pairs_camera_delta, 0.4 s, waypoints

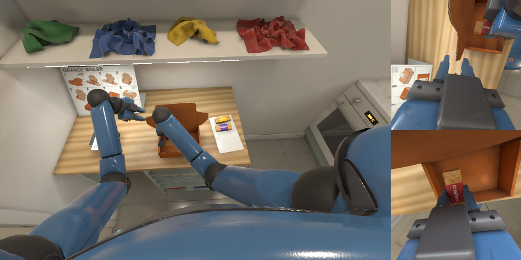R -135 35 843, 0 41 91, 100 -5 2, 36. L -264 -73 785, 41 18 89, 9 97 -24, 32. Base. Camera 854, 0 -53 -85

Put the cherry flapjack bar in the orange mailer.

R: position x=-15 y=+28 z=+46 rotation rx=+0.6 ry=-1.6 rz=-1.5 grip=-3 | L: position x=+0 y=+0 z=+0
